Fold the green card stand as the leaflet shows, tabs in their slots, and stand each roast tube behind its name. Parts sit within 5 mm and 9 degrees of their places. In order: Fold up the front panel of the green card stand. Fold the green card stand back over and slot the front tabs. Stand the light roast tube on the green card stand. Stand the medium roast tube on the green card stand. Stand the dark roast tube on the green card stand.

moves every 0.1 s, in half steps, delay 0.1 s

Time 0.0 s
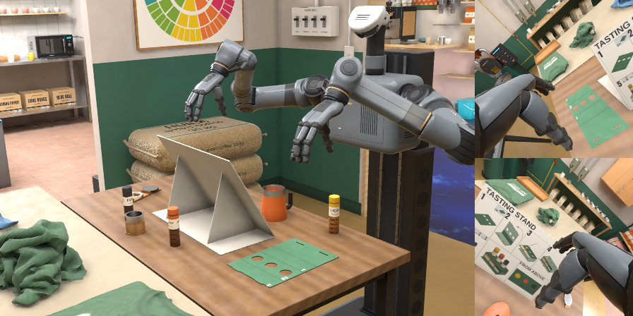C516 R476586691500600500420500439096t517487622i529606624m506607625r482607621e508588781 L546594590500600501580499560096t517513622i529394623m506393625r482393621e643591592

hold
R500498500 L500498500
R500490500e500490500 L500490500e500490500
R500482500e500480500 L500482500e500480500
R502472501e500472500 L500472500e500472500
R502464501e500466500 L502464501e500466500
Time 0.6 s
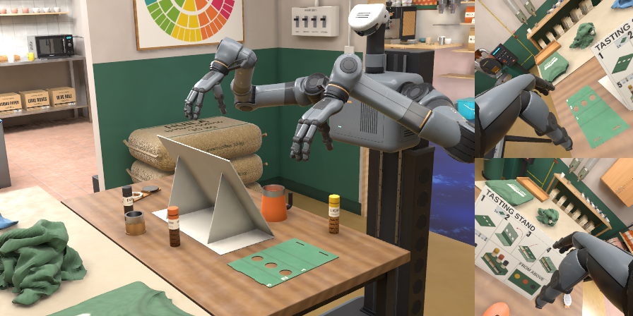C516 R476583691500600500420500439096t517487622i529606624m506607625r482607621e508585781 L546591590500600501580499560096t517513622i529394623m506393625r482393621e643587592

R500456500e498460499 L502456501e500460500
R500450500e498456496 L500450500e496456499
R500452500e500456497 L500452500e497456500
R500456500e500456500 L500456500e500456500
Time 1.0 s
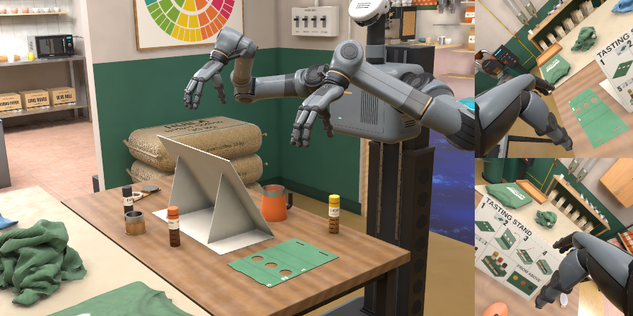C516 R476572691500600500420500439096t517487622i529606624m506607625r482607621e508575780 L546581590500600501580499560096t517513622i529394623m506393625r482393621e643578592

R500456500e500456500 L500458500e500458500
R500456500e500456500 L500456500e500458500
R500458500e500458500 L500456500e500456500
R502458501e500458500 L500458500e500456500
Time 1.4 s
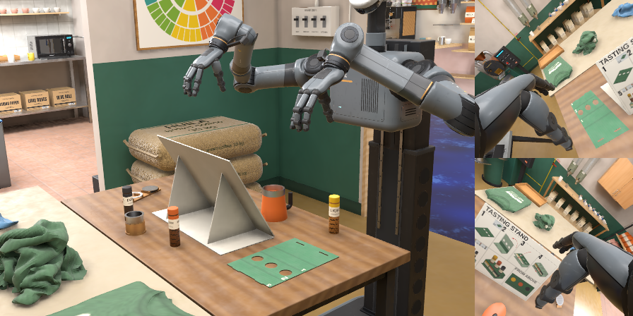C516 R476563691500600500420500439096t517487622i529606624m506607625r482607621e508566780 L546571590500600501580499560096t517513622i529394623m506393625r482393621e643568592

R502456501e500458500 L500458500e500458500
R500458500e500458500 L502460501e500460500
R500462500e500460500 L502462501e500462500
R500464500e500462500 L500462500e500462500
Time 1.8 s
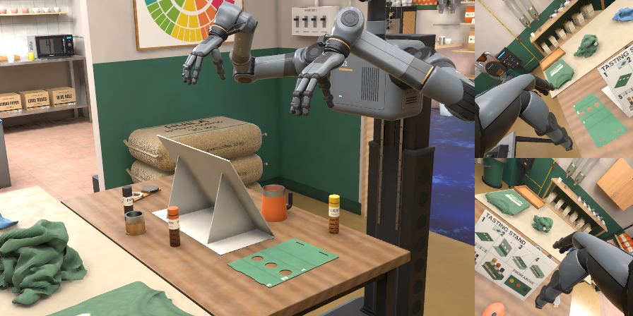C516 R476554691500600500420500439096t517487622i529606624m506607625r482607621e508557780 L546562590500600501580499560096t517513622i529394623m506393625r482393621e643560592

R500462500e500462500 L500462500e500462500
R500462500e500462500 L500462500e500462500
R500464500e500462500 L500464500e500462500
R500464500e500464500 L500464500e500462500
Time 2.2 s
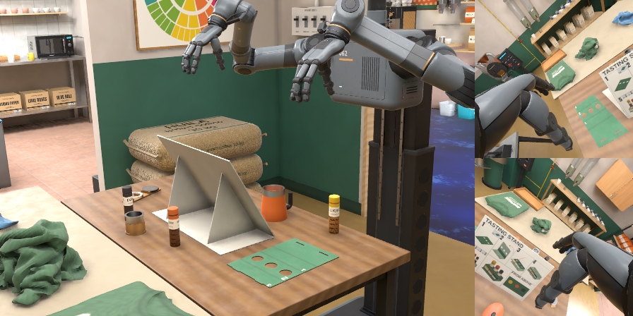C516 R476545691500600500420500439096t517487622i529606624m506607625r482607621e508548780 L546554590500600501580499560096t517513622i529394623m506393625r482393621e643551592

R502462501e500464500 L500462500e500462500
R502462501e500462500 L500462500e500462500
R500462500e500462500 L502462501e500464500
R500464500e500464500 L502464501e502464501
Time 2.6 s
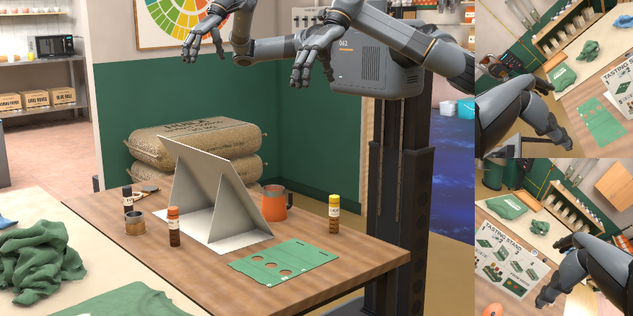C516 R476537691500600500420500439096t517487622i529606624m506607625r482607621e508540780 L546545590500600501580499560096t517513622i529394623m506393625r482393621e643543592

R500460500e500460500 L500460500e500460500
R500458500e500458500 L500458500e500460500
R500458500e500460500 L500458500e500460500
R500460500e500460500 L500460500e500460500
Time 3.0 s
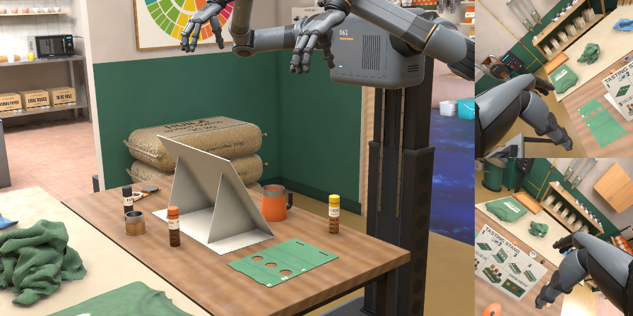C516 R476528691500600500420500439096t517487622i529606624m506607625r482607621e508531780 L546537590500600501580499560096t517513622i529394623m506393625r482393621e643534592

R500462500e502460501 L500462500e500460500
R500466500e502462504 L500466500e504462501
R502474501e502468504 L500474500e504468501
R502484501e502482504 L502484501e504480501
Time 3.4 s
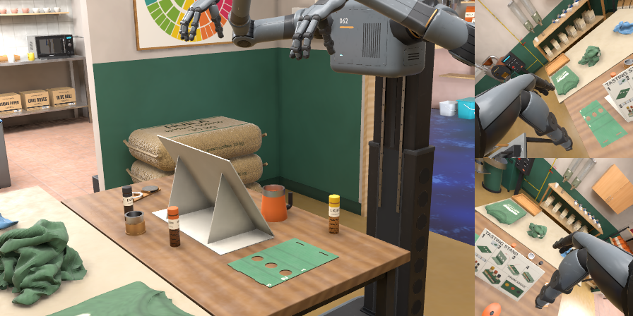C516 R476521691500600500420500439096t517487622i529606624m506607625r482607621e508523781 L546529590500600501580499560096t517513622i529394623m506393625r482393621e643526592

hold
hold
hold
hold
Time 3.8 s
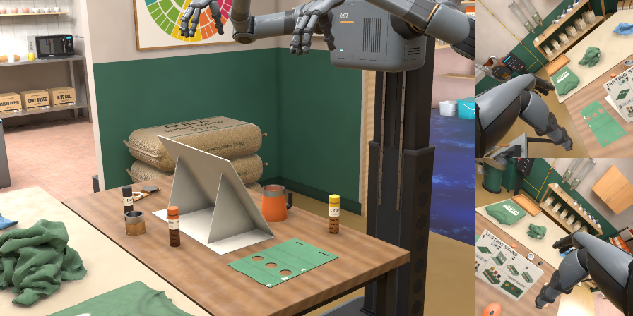C516 R476519691500600500420500439096t517487622i529606624m506607625r482607621e509522781 L546528590500600501580499560096t517513622i529394623m506393625r482393621e644525592

hold
L500498500
B507500500
B519500500
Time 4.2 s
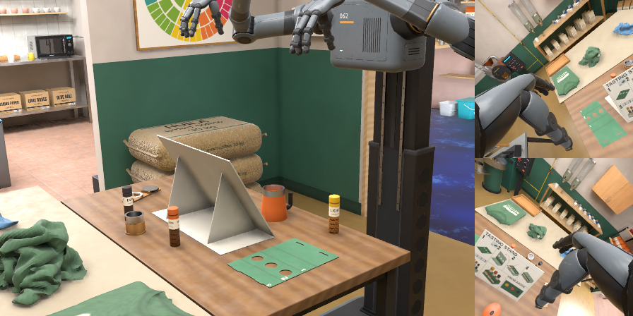C516 R476519691500600500420500439096t517487622i529606624m506607625r482607621e508522781 L546527590500600501580499560096t517513622i529394623m506393625r482393621e643525592

B533500500
B544500500
B550500500
B552500500
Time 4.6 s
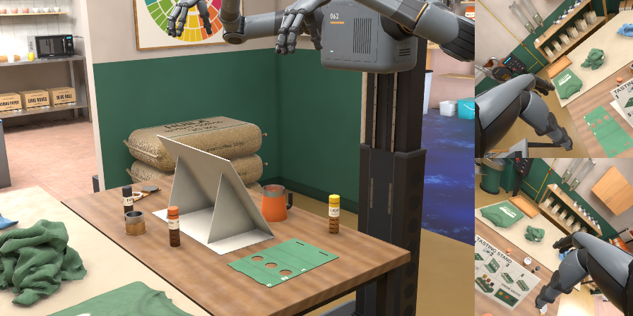C516 R464519682499600499420499439096t517487622i529606624m506607625r482607621e498522773 L534527581500600501580500560096t517513622i529394623m506393625r482393621e633525584

B549500500
B541500500
B529500500
B515500500
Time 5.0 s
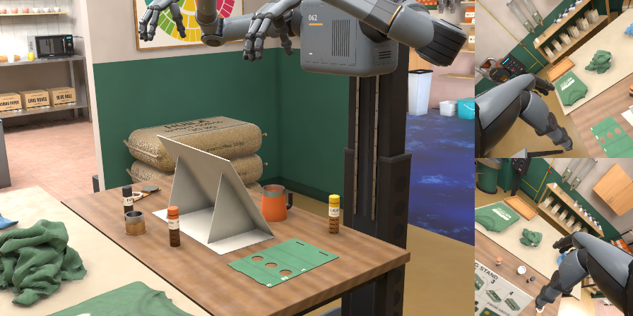C516 R446520669500600500420500439096t517487622i529606623m506607625r482607621e481522760 L516528568501600501580499560096t517513622i529394623m506393625r482393621e616525571

B505500504
R510494507 B502500514
B504500529
R501500496 L504500495 B507500543
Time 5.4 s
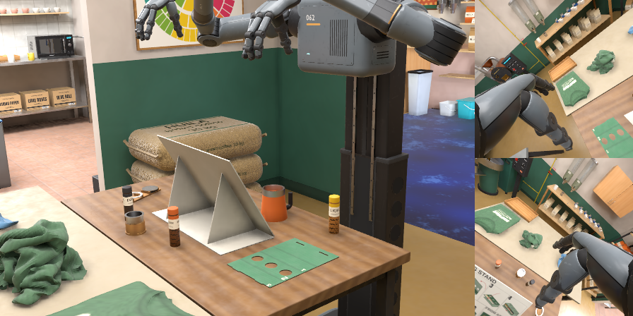C516 R447519663500600499423499436096t517487622i529606623m506607625r482607621e475522753 L520527565500600501577500563096t517513622i529394623m506393625r482393621e617525569

R497502488 B509500554
R498502486 L498506489 B510501563
B512501570
L506498502 B513501573
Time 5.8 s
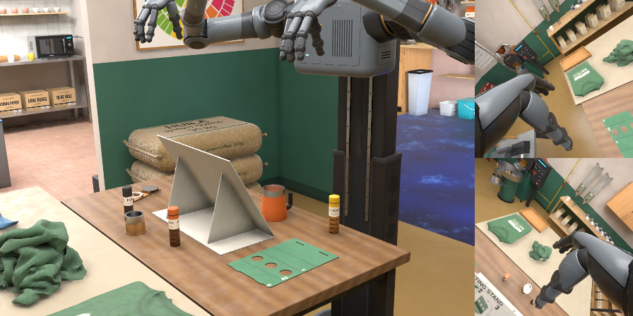C516 R452520631500600500436500423096t517487622i529606623m506607625r482607621e464522727 L542528549500600501564499576096t517513622i529394623m506393625r482393621e638525573

B513501574
B512501573
R500500500 B512501570
B511501562
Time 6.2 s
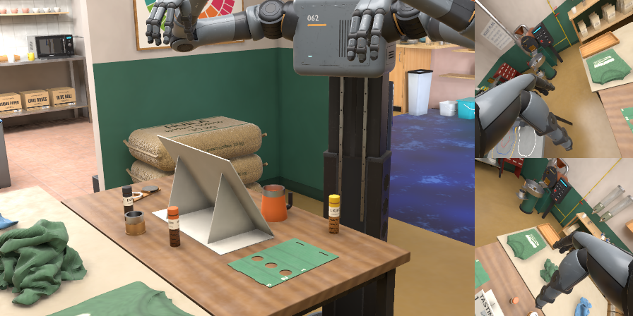C516 R464519602500600500452500412096t517487622i529606623m506607625r482607621e457522701 L569527539500600501548499588096t517513622i529394623m506393625r482393621e655525579

B509501553
B507501541
R498498506 B505500529
R497498508 L496496505 B503500515
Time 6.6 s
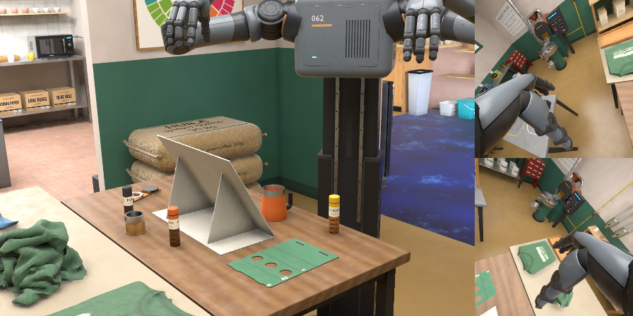C516 R477519580500600500466500406096t517487622i529606623m506607625r482607621e456522676 L591528534499600501535499594096t517513622i529394623m506393625r482393621e671525588

R495500506 L492498504
hold
hold
hold
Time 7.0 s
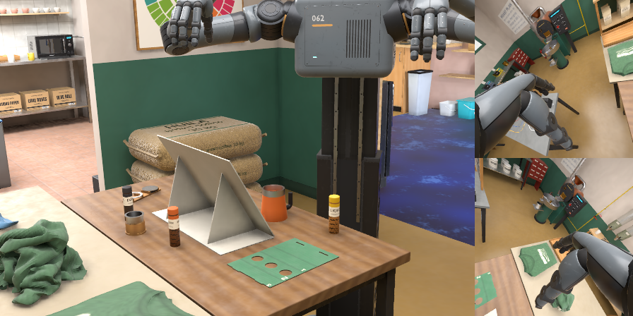C516 R478519579500600500467500405096t517487622i529606623m506607625r482607621e456522672 L592528534500600501533499594096t517513622i529394623m506393625r482393621e673525590

hold
hold
Lt505497501i500498499m500499500
Lt534477502i501491496m500492499r500497499
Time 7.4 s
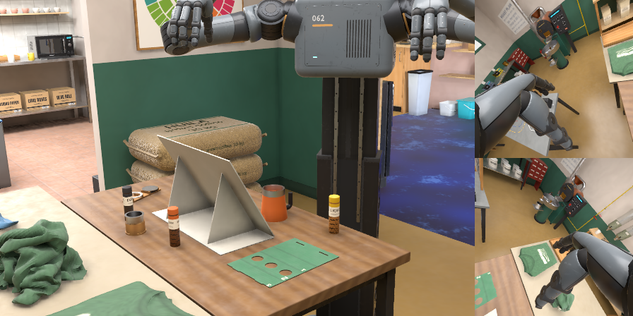C516 R479519579500600500467500406096t517487622i529606623m506607625r482607621e456522672 L592528534500600501533499594096t518512622i529394623m506393625r482393621e673525589

Lt557447490i503475486m500481496r499488495
Lt552421469i504466476m500466486r498476488
Lt515413454i503474478m500469484r497474484
Lt486436463i502486486m500481487r498477482
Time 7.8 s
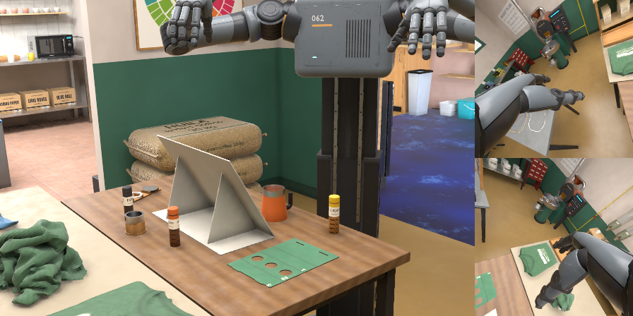C516 R478519579500600500467500406096t517487622i529606623m506607625r482607621e456522672 L592528534500600501533499594056t583433594i533362602m506359613r480370610e673525589

Lt479467481i501496494m500490491
Lt488490496i500500499m500496496
Lt494502506i499505505m500521514r501508507
Lt491511514i498516513m500579516r505550523
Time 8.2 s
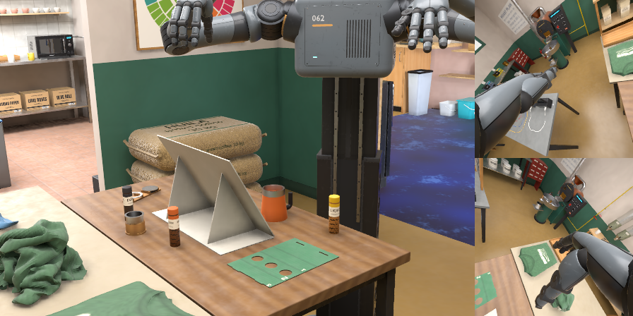C516 R478519579500600500467500405096t517487622i529606623m506607625r482607621e456522672 L592528534500600501533499594026t562401578i533363603m506356610r479359600e673525589

Lt483516516i498519514m500604477r509594501
Lt476517512i498520512m500577442r507590454
Lt483511506i499512505r503551443
Lt490505500r500511464
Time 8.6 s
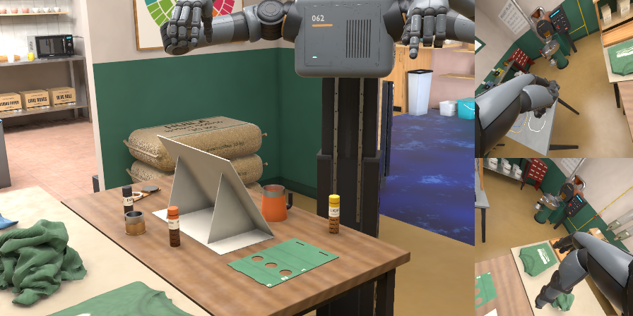C516 R478519579500600500467500405096t517487622i529606623m506607625r482607621e456522672 L592528534500600501533499594000t542418594i530388621m506460578r487461583e673525589

Lt497503500i500503500m500500494
Lt498502500i500498498m500500498r500499494
Lt499501500i500497498
Rr501492501 Lt499501500i501495497
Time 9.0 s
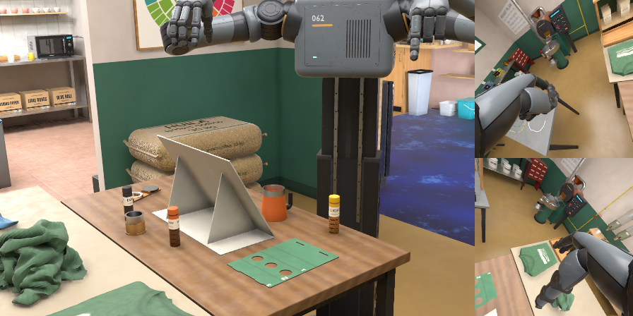C516 R478519579500600500467500405096t517487622i529606623m506607625r482607621e456522672 L592528534500600501533499594000t536422594i529395624m506460565r487463561e673525589

Rr503463497
Rr505438472
Rr504448451
Rr501474456
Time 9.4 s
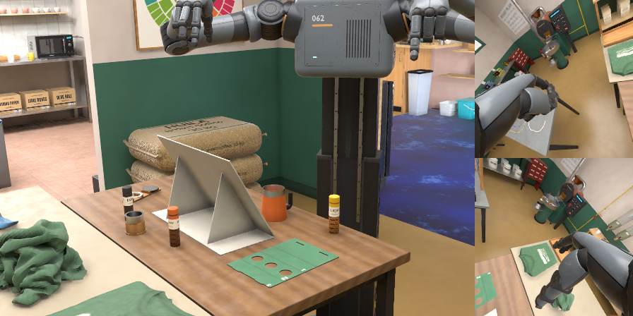C516 R478519579500600500467500405096t517487622i529606623m506607625r487553605e456522672 L592528534500600501533499594000t535423595i529394623m506460565r487463559e673525589

hold
Rr500498493
Rr500500495
R503508500t500505502i499495501m500494500r500501495 L498508503500504500500
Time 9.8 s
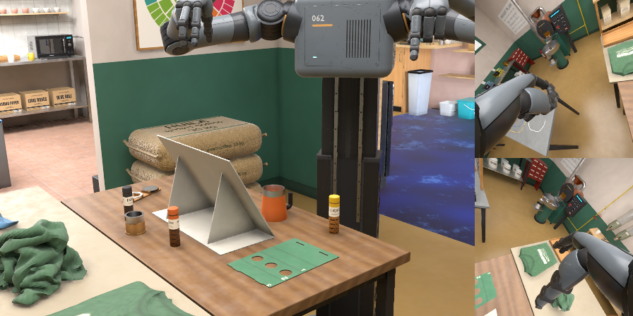C516 R478519579500600500467500405096t517487622i529606623m506607625r487539570e456522672 L592528534500600501533499594000t535423595i529394623m506460565r487463559e673525589

R507522498501504498500t500511502i499489501m500489500r500501497 L496520509499508502500
R512542494504506498500t500511502i499489501m500488500 L492538517498516503500
R517562490505508496500t500511500i499488500m500488500 L488554523498524503500
R522578487506512495500t500510500i499489500m500488500 L484568528499528504500
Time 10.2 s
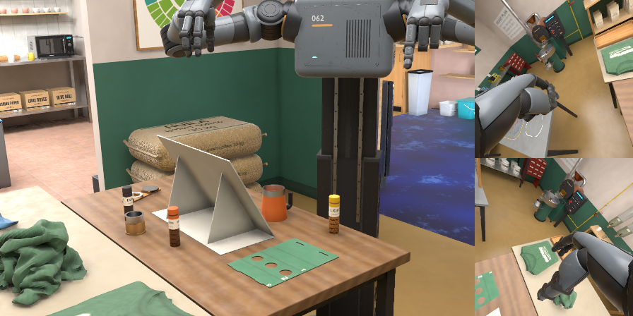C516 R480526578501600501464502407080t517498624i528594625m506595625r487540567e456524672 L591534536498600500541501591000t535423595i529394623m506460565r487463559e675528592

R525592483508514496500t500509500i499489500m500488500 L483576532498532506500
R528598483508514496500t500511500i499489500m500488500 L482580534498534506500
R529600484508514493500t500510500i500496500m500495500 L479582535498534506500
R526600485508514493500t500508500i500495500m500495500 L479582535498534506500
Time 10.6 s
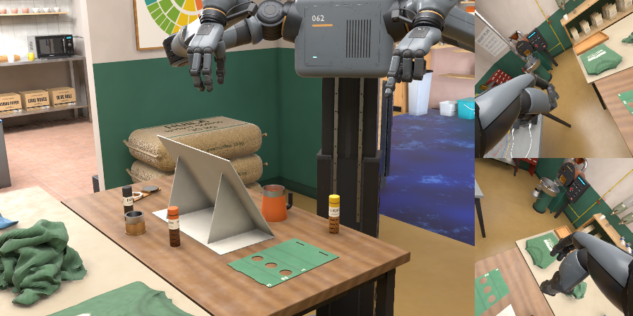C516 R486546575506600507455509411053t517511624i527580625m506580625r487540567e458531670 L587550543494600499562504578000t535423595i529394623m506460565r487463559e680536600

R526602485508514496500t500506499i500495499m500495499r500500499 L482580534495534506500
R526602485508514496500t500499500i500498500m500498500r500500499 L482580534495534506500
R529600484508514493500t500504500i500497500m500497500 L482580534498534506500
R529600484508514493500t499500500i500501500m500501500r500500501 L481580533498534506500
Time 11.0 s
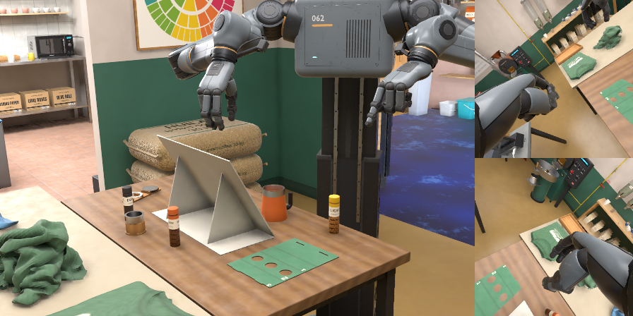C516 R493571571512598513445518418043t517516624i526576625m506576624r487540566e463543666 L582571552489599499582510557000t535423595i529394623m506460565r487463559e684545610

R528600483508514496500m500501500r500500501 L481580533498534506500
R526600485508514496500t500499500e526534482 L481580533498534506500
R526600485506514495500e529534481 L481582533498534506500
R526600485506514495500e533536482 L481580533498534506500
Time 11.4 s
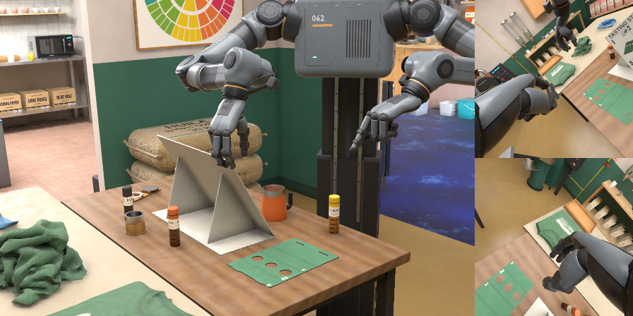C516 R499593567518597518438525426043t517517624i526577624m506577624r487540567e469551661 L578588559484599500593515534000t535423595i529394623m506460565r487463559e684550614

R528602486506514495500e535536479 L482580534498534506500
R528602486506514495500 L482580534497534508500
R526600485506514495500 L481580533497534508500
R526600485506514495500 L482580531496534505500
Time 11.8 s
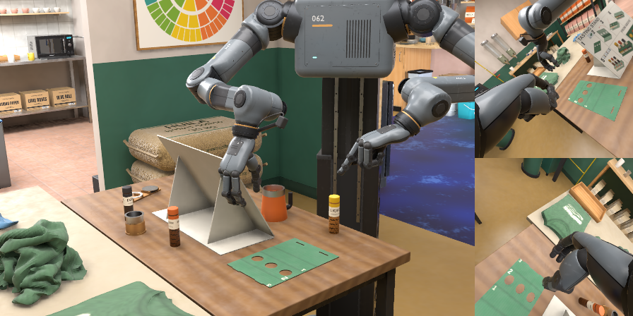C516 R505616564524595522432532434044t517517624i526577624m506577624r487540567e478559656 L573606567480598503598520508000t535423595i529394623m506460565r487463559e681554614

R524600485506514495500 L482580531496534505500
R518600489505512496500 L481580533498534506500
R512598494502506497500e539518481 L481582533498534506500
R507590498501504498500 L484586528496530505500
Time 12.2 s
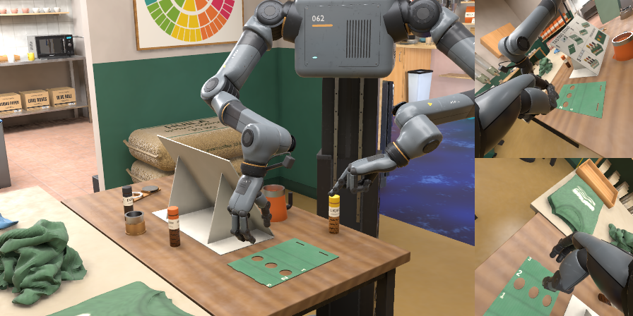C516 R510638561529593524428538442044t517517624i526577624m506577624r487540567e488564651 L569624575477597506595524483000t535423595i529394623m506460565r487463559e674560612

R500576500 L487592520496524505500
R499560502 L492596514498514503500
R499544502 L495596506
R500526500 L499588502500502500500
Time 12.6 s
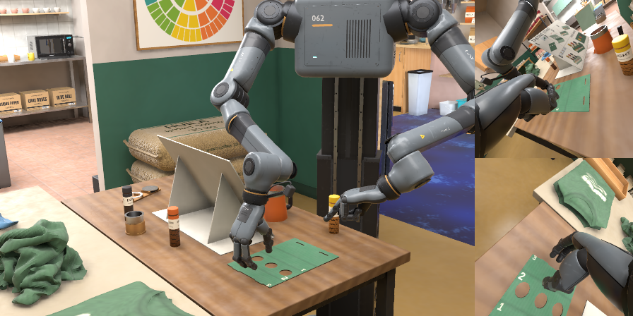C516 R510651561530592524428538443044t517517624i526577624m506577624r487540567e493566649 L567643578475597508592526471000t535423595i529394623m506460565r487463559e666566613

R500510500 L500574500
L500558500
L501542498
L503524500
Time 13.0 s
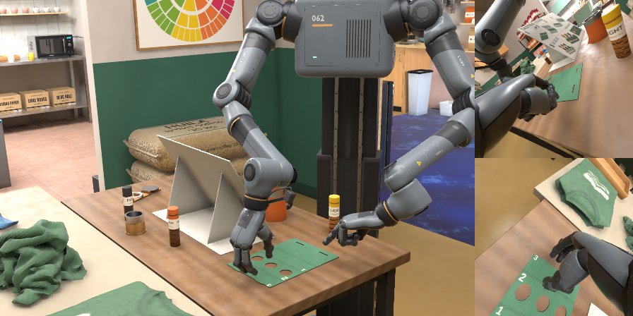C516 R510653561529593524427538442044t517517624i526577624m506577624r487540567e495567648 L567659578475597508592526471000t535423595i529394623m506460565r487463559e656572614

L502510501
L500502500
hold
hold
R504512498 L504514501500498500500
